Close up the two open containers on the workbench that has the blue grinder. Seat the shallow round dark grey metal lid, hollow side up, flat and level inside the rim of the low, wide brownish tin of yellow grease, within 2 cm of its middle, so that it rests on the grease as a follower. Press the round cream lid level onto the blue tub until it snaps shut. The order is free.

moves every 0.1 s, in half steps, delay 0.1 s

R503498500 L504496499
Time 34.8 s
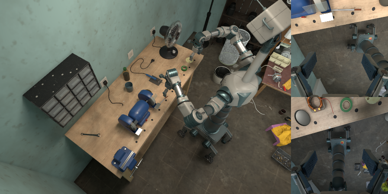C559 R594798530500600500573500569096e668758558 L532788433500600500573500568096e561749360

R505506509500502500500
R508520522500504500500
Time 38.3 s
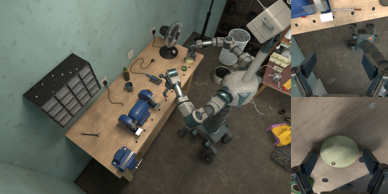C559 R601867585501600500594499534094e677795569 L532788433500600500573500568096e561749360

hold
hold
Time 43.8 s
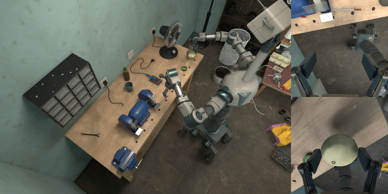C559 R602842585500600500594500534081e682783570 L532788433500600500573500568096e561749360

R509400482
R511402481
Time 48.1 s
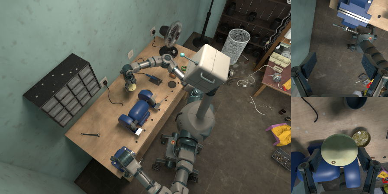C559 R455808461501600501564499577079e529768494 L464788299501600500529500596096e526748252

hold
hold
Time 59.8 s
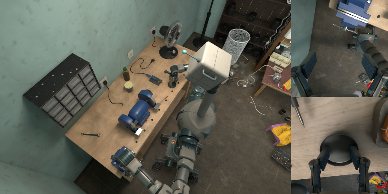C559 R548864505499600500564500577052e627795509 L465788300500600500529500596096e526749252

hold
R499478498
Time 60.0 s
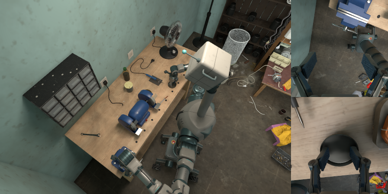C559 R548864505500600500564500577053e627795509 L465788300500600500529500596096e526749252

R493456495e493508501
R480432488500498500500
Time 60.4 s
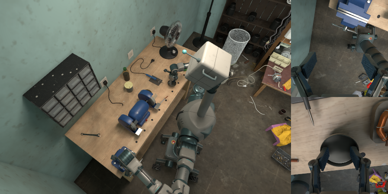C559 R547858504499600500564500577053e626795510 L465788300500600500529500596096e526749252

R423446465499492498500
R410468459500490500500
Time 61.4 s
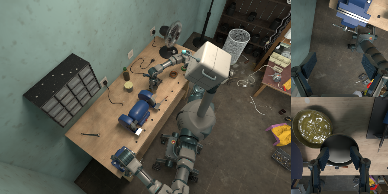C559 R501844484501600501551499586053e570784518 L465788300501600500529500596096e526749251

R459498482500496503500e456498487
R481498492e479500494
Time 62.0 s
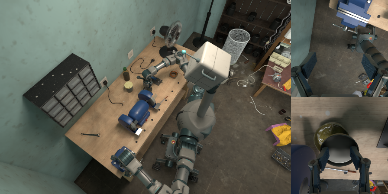C559 R488844478500600500548500588053e559783515 L465788300501600500529500596096e526749251

hold
R504498502
hold
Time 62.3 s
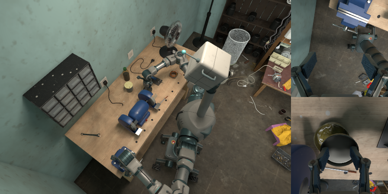C559 R488844478500600500548500588053e559783515 L465788300500600500529500596096e526749251

hold
hold
R498510494
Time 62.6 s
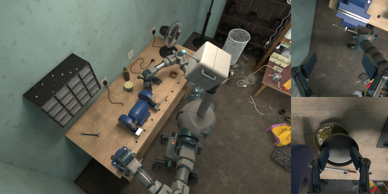C559 R488844478500600500548500588053e559783515 L465788300500600500529500596096e526749251

R494522487
R492536481
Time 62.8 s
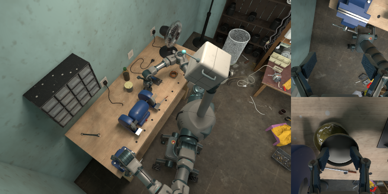C559 R488845477500600500548500588053e559783515 L465788300500600500529500596096e526749251

R492544481500498500500
R496546488
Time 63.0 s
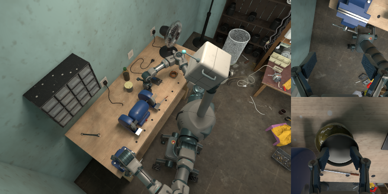C559 R487849475500600500548500588053e556784514 L465788300500600500529500596096e526749251

R499542496500500500500
R503532500
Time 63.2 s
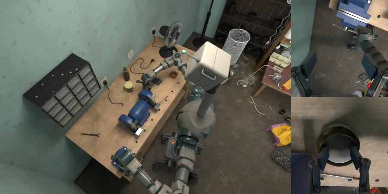C559 R486855474500600500547500588053e554786514 L465788300500600500529500596096e526749251

R503520500
R503508500
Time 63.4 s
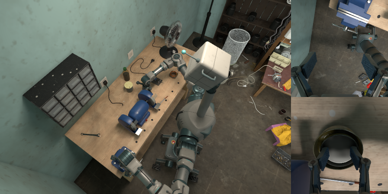C559 R486858474501600500548499588053e554788514 L465788300500600500529500596096e526749251

hold
R504506502
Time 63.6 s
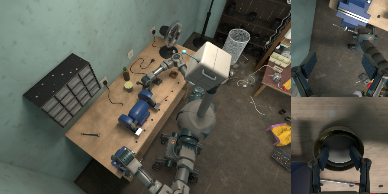C559 R486859474500600500548500588054e554788514 L465788300500600500529500596096e526749251

hold
R504506502499500498490
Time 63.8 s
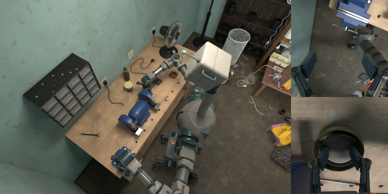C559 R486859474500600500548500588054e554788514 L465788300500600500529500596096e526749251

R504502502499500498490
R504498502499500498490
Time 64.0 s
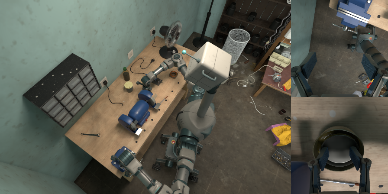C559 R486859474500600500548500588052e554788514 L465788300500600500529500596096e526749251

R504498502499500498492
R504492502
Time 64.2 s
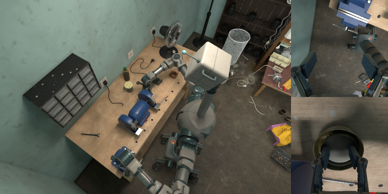C559 R486858474500600500548500588045e554788514 L465788300500600500529500596096e526749251

R504482502
R504464502500500500506
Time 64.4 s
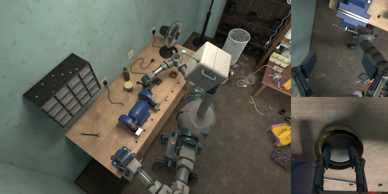C559 R486858474500600500548500588041e554788514 L465788300501600500529500596096e526749251

R508442509
R515428519500500500516
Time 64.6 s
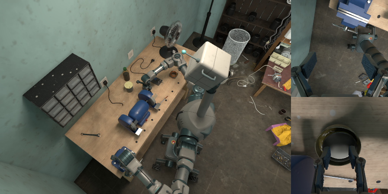C559 R486853474500600500548500588046e555787514 L465788300501600500529500596096e526749251

R521422529
R526422538500500500512
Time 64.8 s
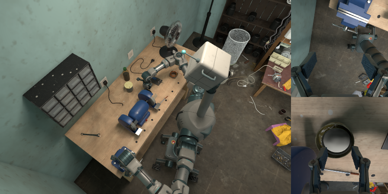C559 R488845476500600500548500588057e557785515 L465788300501600500529500596096e526749251

R529428539e538472508
R526434535502500499505e531478506
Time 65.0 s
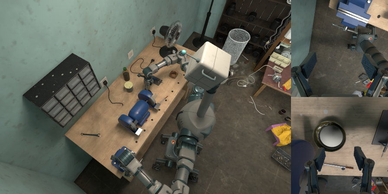C559 R490839480500600500548500588065e562782516 L465788300501600500529500596096e526749251

R519448526e518488503
R511466517
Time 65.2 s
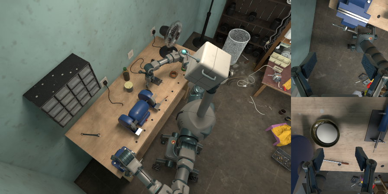C559 R493830484500600500547500588070e566780517 L465788300500600500529500596096e526749251

R506484508
hold
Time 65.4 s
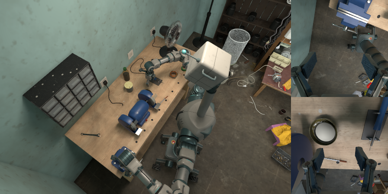C559 R494828486500600500547500588070e567779517 L465788300500600500529500596096e526749251

R503498500
hold
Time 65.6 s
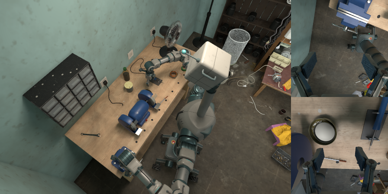C559 R494828486500600500547500588070e568779517 L465788300500600500529500596096e526749251

hold
hold
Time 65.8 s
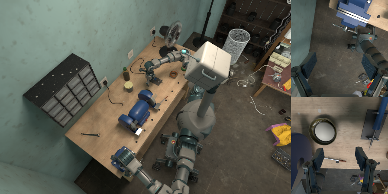C559 R494828486501600500547499588070e568779517 L465788300500600500529500596096e526749251

hold
hold
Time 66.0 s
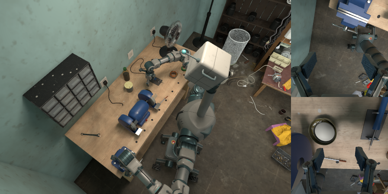C559 R494828486501600500548499588070e568779517 L465788300500600500529500596096e526749251

hold
hold
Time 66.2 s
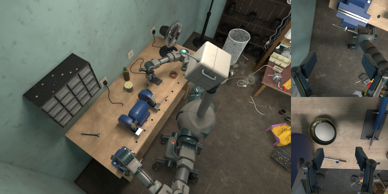C559 R494828486501600500548499588070e568779517 L465788300500600500529500596096e526749251

done
